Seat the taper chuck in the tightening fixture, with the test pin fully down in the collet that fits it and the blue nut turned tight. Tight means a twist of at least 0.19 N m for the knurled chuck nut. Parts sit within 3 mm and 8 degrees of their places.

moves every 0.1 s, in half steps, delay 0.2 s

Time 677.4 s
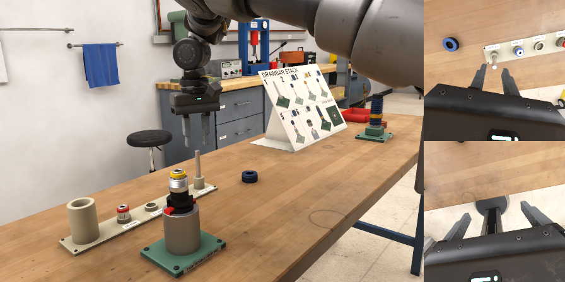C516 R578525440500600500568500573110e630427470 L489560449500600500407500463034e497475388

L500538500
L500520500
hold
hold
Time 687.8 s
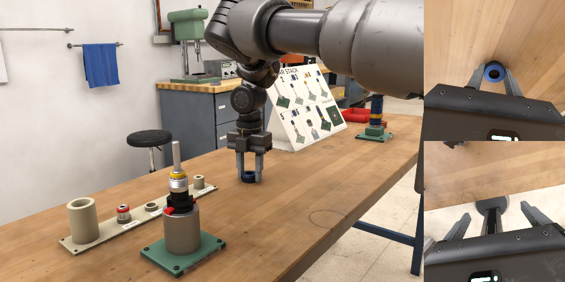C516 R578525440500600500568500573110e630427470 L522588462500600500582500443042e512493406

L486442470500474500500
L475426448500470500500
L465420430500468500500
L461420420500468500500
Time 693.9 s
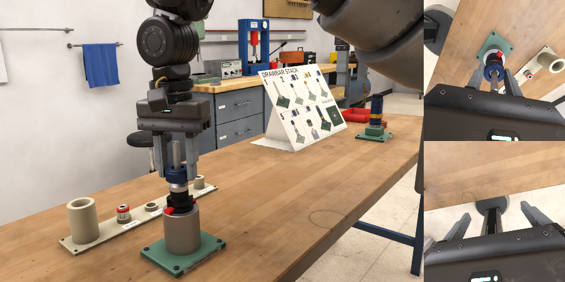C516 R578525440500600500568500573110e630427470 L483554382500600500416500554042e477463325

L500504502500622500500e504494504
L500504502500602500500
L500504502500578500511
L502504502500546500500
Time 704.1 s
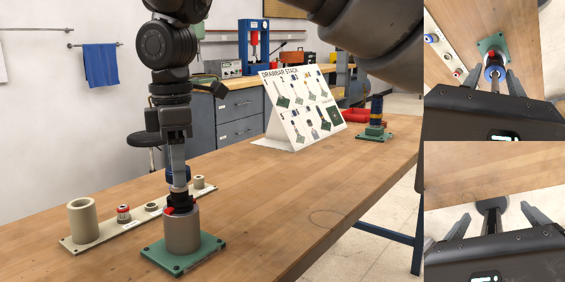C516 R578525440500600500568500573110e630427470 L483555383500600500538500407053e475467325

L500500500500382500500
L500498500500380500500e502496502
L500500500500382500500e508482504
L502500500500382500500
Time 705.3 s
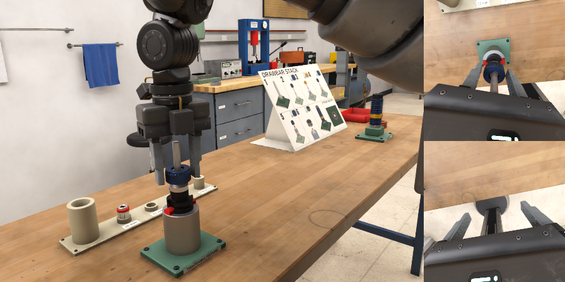C516 R578525440500600500568500573110e630427470 L483555383500600500590500544053e475466325

hold
hold
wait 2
L500500500500546500500
L500500500500592500500
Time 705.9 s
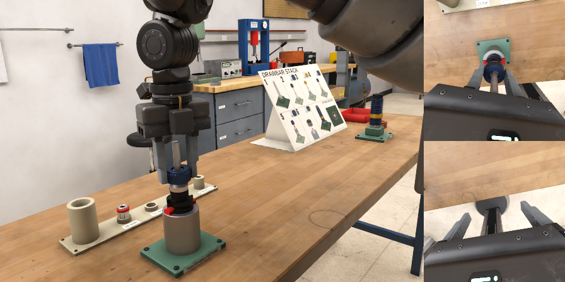C516 R578525440500600500568500573110e630427470 L483555383500600500590500544042e475466325

L500500498500620500500
L500500498500622500500e504492502
L498500500500622500500
L498500500500622500500
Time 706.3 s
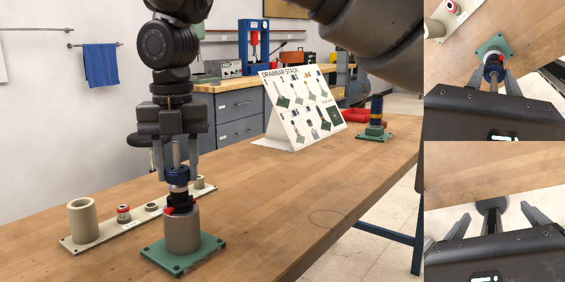C516 R578525440500600500568500573110e630427470 L483555383500600500597500475042e475466325

L498500500500622500500e504492502
L498500500500622502500
L498502500500622502500
L496502502500622502500e504492504
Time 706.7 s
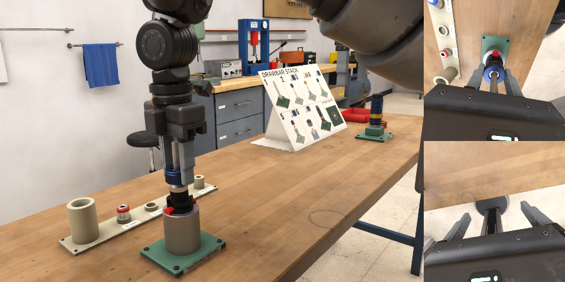C516 R578525440500600500568500573110e630427470 L483555383501600500555500417042e476465325

L496500502500624500500
L496500502500622500500
L496502502502622502500e504492502
L496502502502622502500
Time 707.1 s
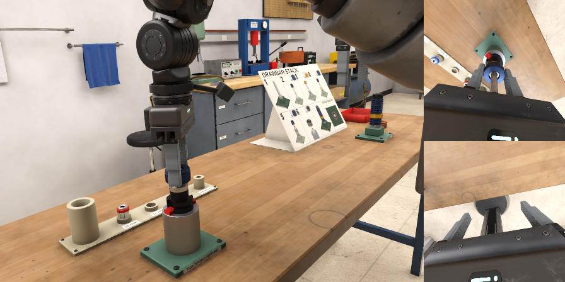C516 R578525440500600500568500573110e630427470 L483555382501600500475500403042e476464325

L498502504502622502500
L498502504500622500500
L498502504500622500500e494512498
L498502504502622500500
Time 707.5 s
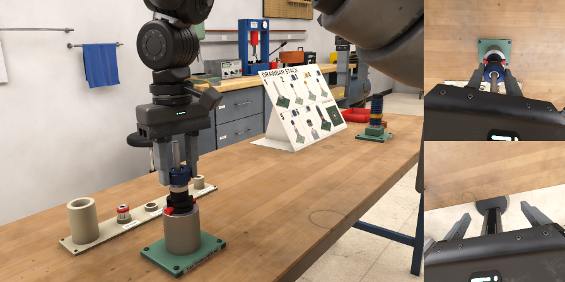C516 R578525440500600500568500573110e630427470 L483555382500600499407500463042e477462326

L498502504502624500500
L498502504502622500500e504494502
L500502504502622500500
L500500504500622500500
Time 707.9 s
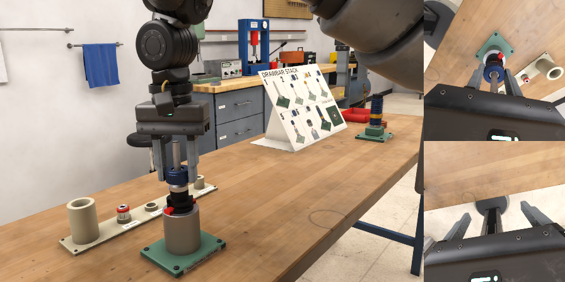C516 R578525440500600500568500573110e630427470 L483555382500600500406500535042e476464325

L500500504500622500500
L500500504500620500500e504492504
L500500504502602500500
L500500504502578500511
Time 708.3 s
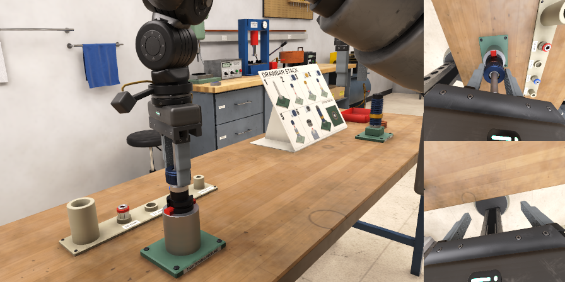C516 R578525440500600500568500573110e630427470 L483555382500600499462501592042e477463326

L500500502500544500500
L502500502500518500500
hold
hold
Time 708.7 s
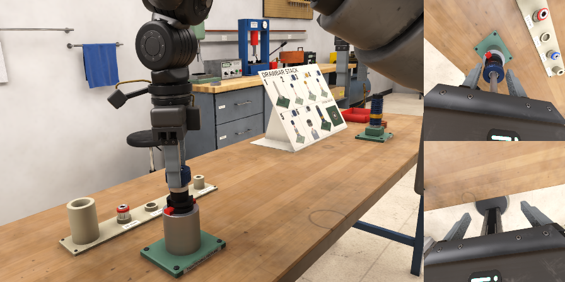C516 R578525440500600500568500573110e630427470 L483555383500600500507500600053e477462326

L500500500
hold
hold
L500500500500456500500e500498500
L500500500500410500500
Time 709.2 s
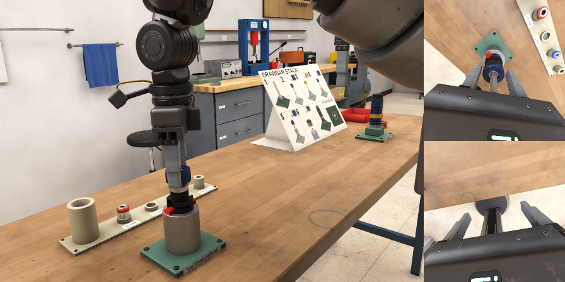C516 R578525440500600500568500573110e630427470 L483555383500600500508500600053e477462326

L500500500500384500500
L500500500500382500500e498506498
L500500500500382500500
L500500500500382500500
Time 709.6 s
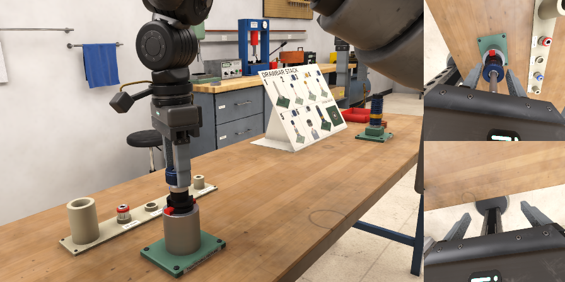C516 R578525440500600500568500573110e630427470 L483555383500600500443500582053e477463326

L500500500500382500500e498504500
L500500500500382500500
L500498500500382500500
L500500500498382500500
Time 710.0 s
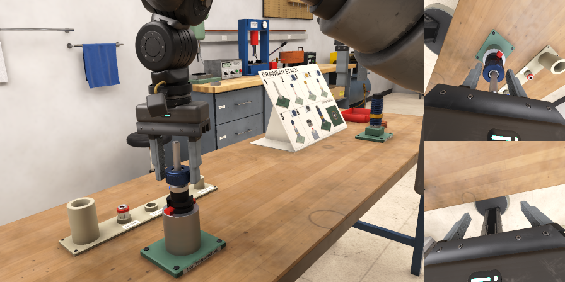C516 R578525440500600500568500573110e630427470 L483555383500600500403500525053e476464325

L500500500498382500500e498504502
L500500500500384500500
L502500500500384502500
L502500498500382500500e498504500
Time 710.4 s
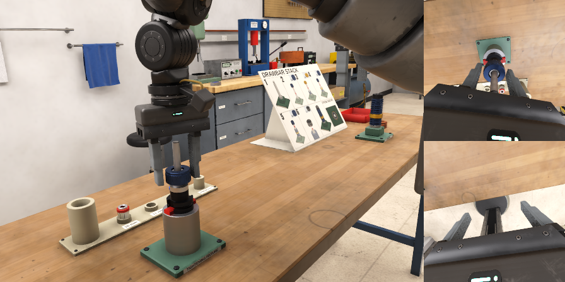C516 R578525440500600500568500573110e630427470 L483555383501600500415500448053e476465325

L500500500500382500500
L500500500500382500500
L500500500500382500500
L500500500500382500500e498504500
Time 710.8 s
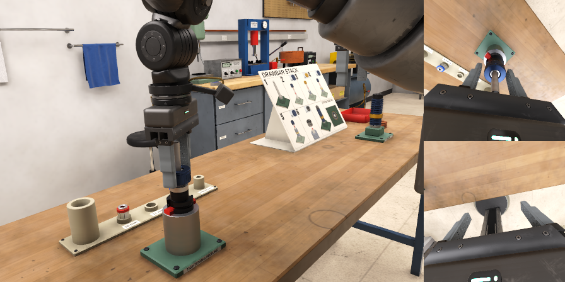C516 R578525440500600500568500573110e630427470 L483555383500600500478500402053e475466325

L500500500500382500500
L502500500500382500500
L502500500500382500500e498506500
L500500500500384500500
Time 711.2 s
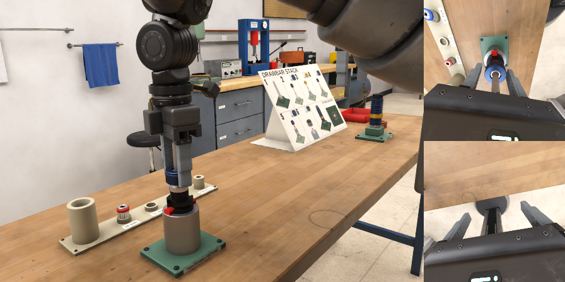C516 R578525440500600500568500573110e630427470 L483555383500600500556500417053e475467325

L500498500500382500500
L500498500500382498500e500502500
L500500500500382498500e508484502
L500500500500390500500
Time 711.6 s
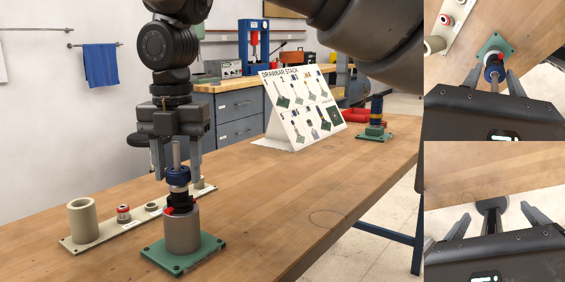C516 R578525440500600500568500573110e630427470 L483555383500600500598500482053e474469325

L500500500500426500500
L502500500500468500500
hold
L500500500500500500477
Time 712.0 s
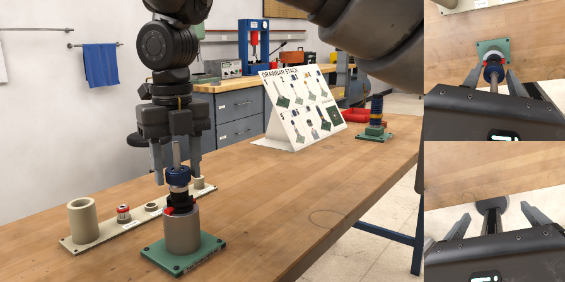C516 R578525440500600500568500573110e630427470 L483555383500600500590500543053e475467325

Le502494500
hold
hold
hold
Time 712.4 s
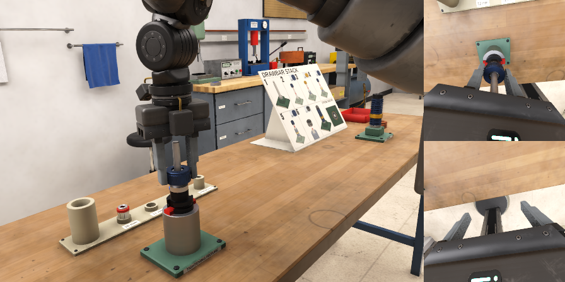C516 R578525440500600500568500573110e630427470 L483555383500600500590500544043e475467325

hold
L500500500500548500500
L500500500500594500500
L500500500500620500500e504492502
L500500498500620500500
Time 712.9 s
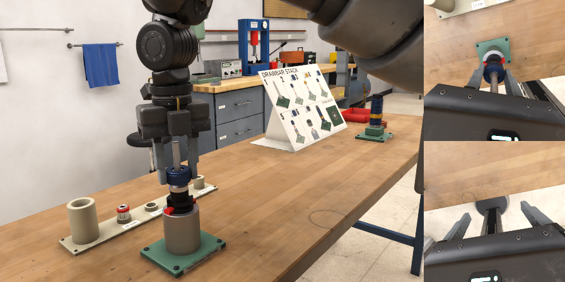C516 R578525440500600500568500573110e630427470 L483555383500600500597500526043e475467325

L498500498500622500500
L498500500500622500500e504490502
L496500500500622502500
L496500500500622502500
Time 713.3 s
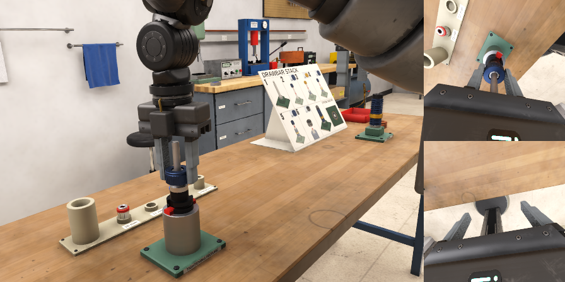C516 R578525440500600500568500573110e630427470 L483555383501600500578499438043e476465325

L496500500500622502500e504492502
L496500500500624502500
L496500502502624502500
L496500502502622502500e504490502
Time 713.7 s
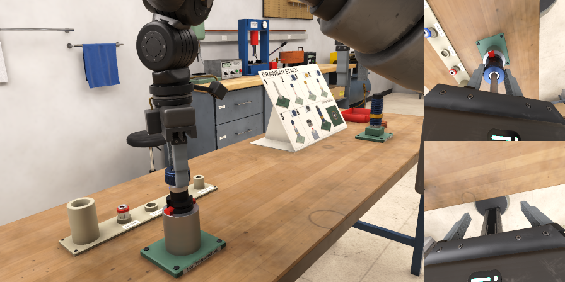C516 R578525440500600500568500573110e630427470 L483555382501600500517499401043e476464326

L496500504502622500500
L496500504502622500500
L496500504502624500500
L498500504502622502500e496510496
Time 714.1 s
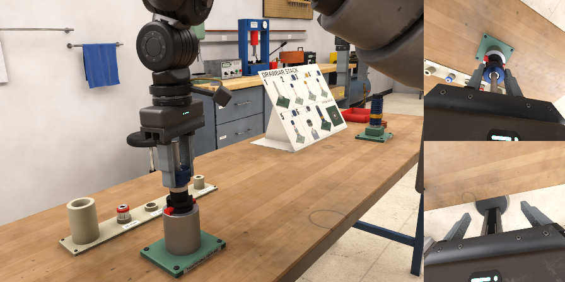C516 R578525440500600500568500573110e630427470 L483555382501600499430500428043e477463326

L498500504502624502500
L498500504502622500500
L498500506502622500500e502494500
L500500506502622500500
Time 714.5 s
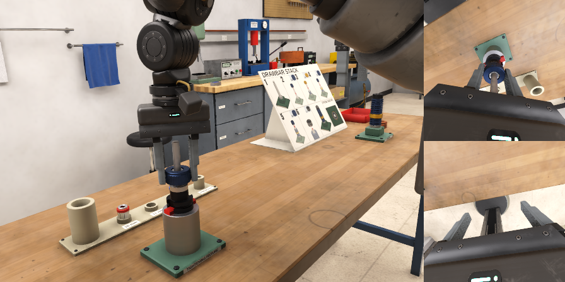C516 R578525440500600500568500573110e630427470 L483555382500600499400500504043e476464326

L500500506502624500500
L500500504502624498500e504492500
L500500504500622498500e498502496
L502500504500618500500
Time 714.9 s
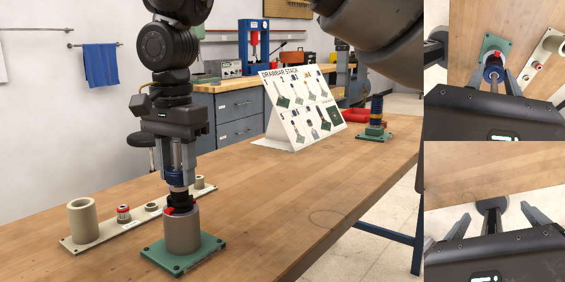C516 R578525440500600500568500573110e630427470 L483555382500600500428500570043e477463326

L502500502500602500500
L502500502502580500511
L502500502500546498500
hold
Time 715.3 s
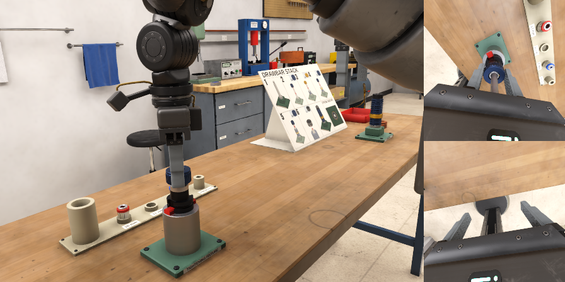C516 R578525440500600500568500573110e630427470 L483556383500600500500500600046e476463326

hold
hold
hold
L500500500500454500500
L500500500500408502500
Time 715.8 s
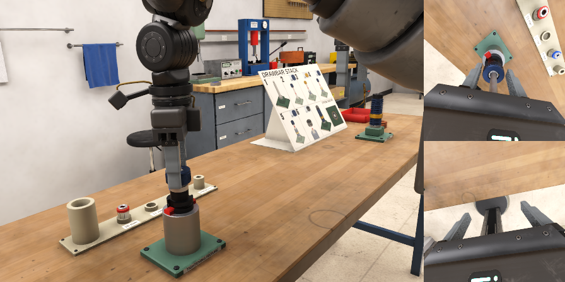C516 R578525440500600500568500573110e630427470 L483556383500600500508500600054e476463326

L500500500500384502500
L500500500500382500500
L500500500500380500500e496506496
L500500500500378500500
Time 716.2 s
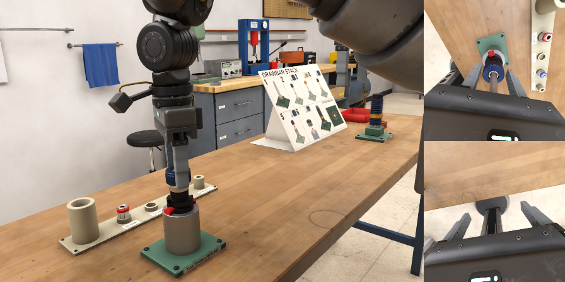C516 R578525440500600500568500573110e630427470 L483556383500600500460500591054e476465326

L500498500500378500500
L500500500500380500500e498504498
L500500500500380500500
L502500500500380502500
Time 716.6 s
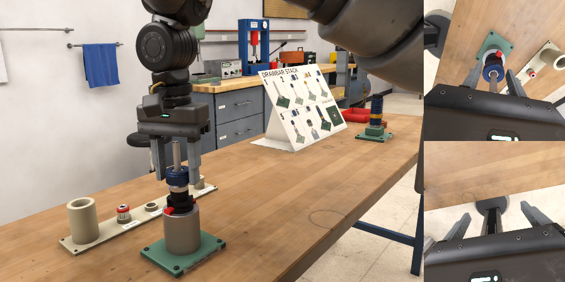C516 R578525440500600500568500573110e630427470 L483555383500600500403500523054e475467325

L502500500500378500500e498504498
L500500500500378500500
L500498500500380500500
L500500500500380500500
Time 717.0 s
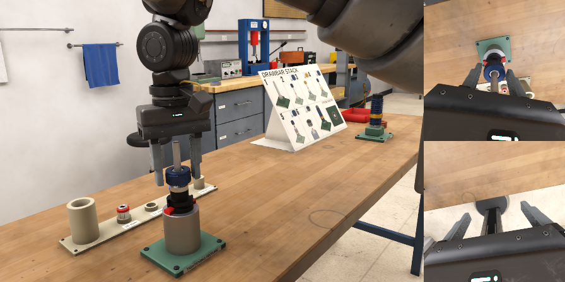C516 R578525440500600500568500573110e630427470 L483556383500600500417500444054e474468325

L500500500500378500500e500504500
L500500500500380500500
L502500500498378500500e506484504
L502500500498380500500
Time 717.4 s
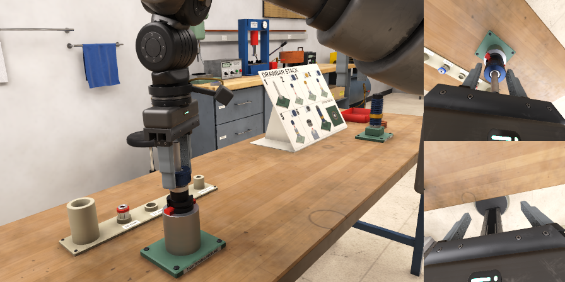C516 R578525440500600500568500573110e630427470 L483556383500600500475500403054e474469325

L500498500500380500500e504490502
L500500500500380500500
L500500500500378500500
L500500500500380500500e498506500
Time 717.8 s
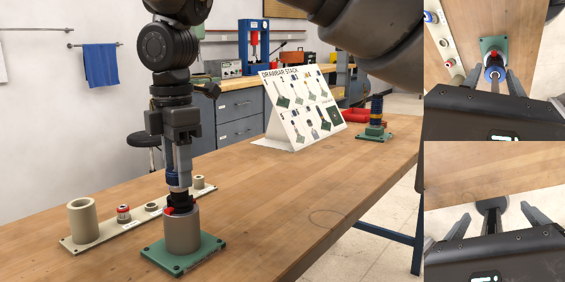C516 R578525440500600500568500573110e630427470 L483556383500600500554500416054e475467325

L500500500500380500500
L500498500500388500500
L500500500500426500500
L500500500500466500500
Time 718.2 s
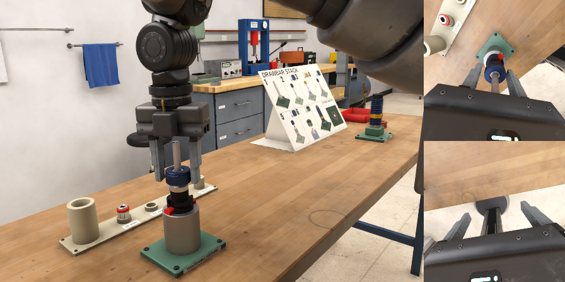C516 R578525440500600500568500573110e630427470 L483556383500600500600500492054e474469325

hold
L500500500500500500477
hold
hold
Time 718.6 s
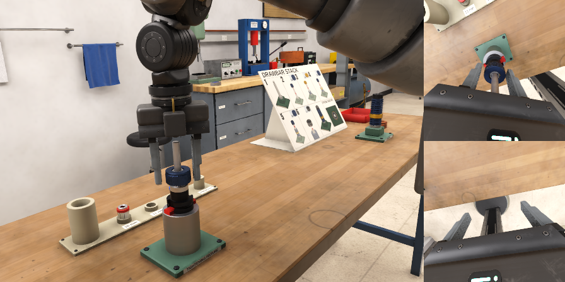C516 R578525440500600500568500573110e630427470 L483556383500600500599500516054e474469325

hold
hold
hold
hold
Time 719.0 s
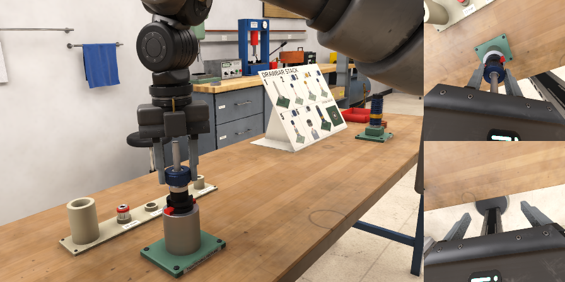C516 R578525440500600500568500573110e630427470 L483556383500600500599500516042e474469325

hold
L500500500500544500500e504490502
L500500500500590500500
L500500500500616500500
L498500500500618500500e502496500
L498500500500618500500
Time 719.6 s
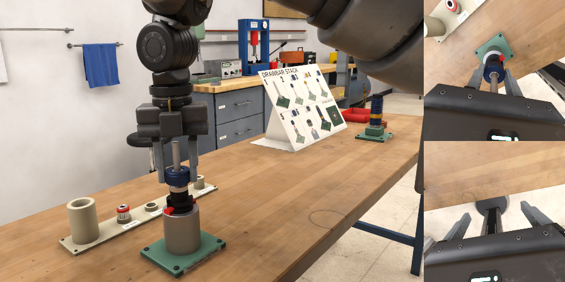C516 R578525440500600500568500573110e630427470 L483556383500600500597500478042e474468325

L498500500500618500500e504490502
L498500500500616502500
L498500500500618502500
L496500502500618500500e504492502
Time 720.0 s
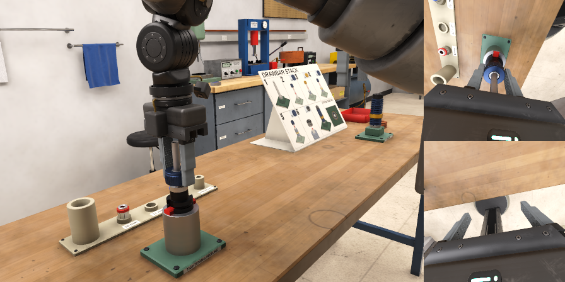C516 R578525440500600500568500573110e630427470 L483556383501600500552500414042e475467325

L496500502500618500500
L496500502502620500500
L496500502502618502500e504492500
L496500502502618502500
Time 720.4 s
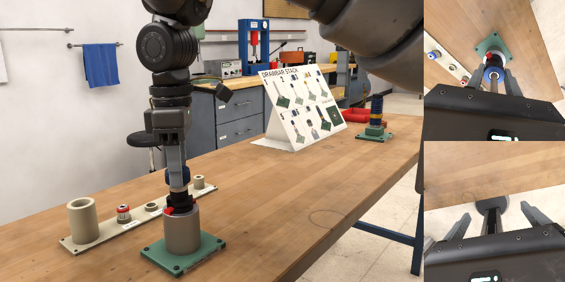C516 R578525440500600500568500573110e630427470 L483556382501600499474500403042e475466325

L498500504502618502500
L498500504502618500500e504492502
L498500504502620500500
L498500504502620500500
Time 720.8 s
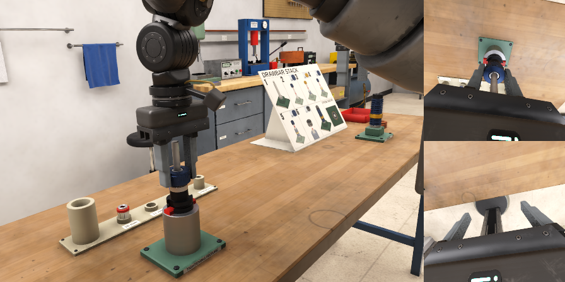C516 R578525440500600500568500573110e630427470 L483556382500600500413500452042e476465326

L498500504502620500500
L500500504502620500500e504492502
L500500504502616500500
L500500504502598500500
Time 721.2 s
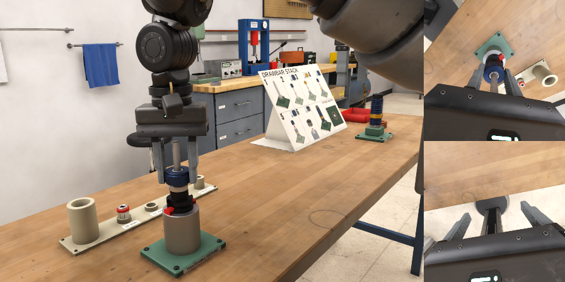C516 R578525440500600500568500573110e630427470 L483556382501600500405501530042e476464326

L500500504500580500500
L500500504500570500500e496508502
L500500504502568500500
L500500504502568500500
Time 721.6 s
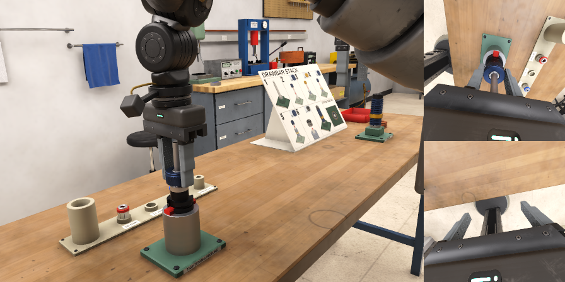C516 R578525440500600500568500573110e630427470 L483556382500600499437501578042e477463326

L498500504502570500500
L500500504502568500500
L500500504500564500500
L500500502500544502500
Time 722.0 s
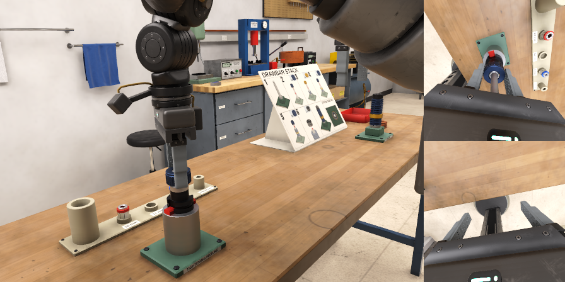C516 R578525440500600500568500573110e630427470 L483556382501600500477500597042e476464326

hold
hold
hold
L500500502500502500515
